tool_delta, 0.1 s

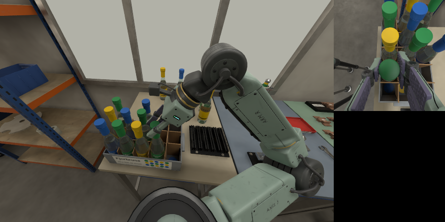R -43 276 225, -58 81 7, 11 -1 99, 30. Base. Head 6 42. Camera 508, 0 67 74, 100 0 0

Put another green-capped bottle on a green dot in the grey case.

R495500507500500500471 B500500500 E500500
